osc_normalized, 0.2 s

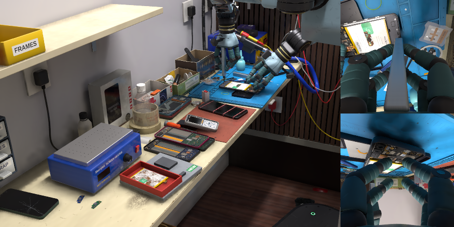R 377 -26 44, 54 47 -70, -65 76 0, 14, tips 19 -15 131, 19 15 131, -19 15 131, -19 -14 131. L 502 -31 81, -3 0 -100, 100 3 -3, 7, tips 19 13 131, 19 -10 131, -19 -5 130, -19 5 130. Base. Camera -528 1255 645, 66 -62 -42, -70 -71 -5

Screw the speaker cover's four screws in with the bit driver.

[0.000, 0.000, 0.000, 0.000, 0.000, 0.000, 0.72, 0.000, 0.000, 0.000, 0.000, 0.000, 0.000, 0.000, 0.000, 0.000, 0.000, 0.000, 0.000, 0.043, 0.020, 0.003, -0.009, 0.003, 0.703, 1.00, 0.000, 0.000, 0.000, 0.000, 0.000, 0.000, 0.000, 0.000, 0.000, 0.000, 0.000, 0.000, 0.000, 0.000, 0.000]
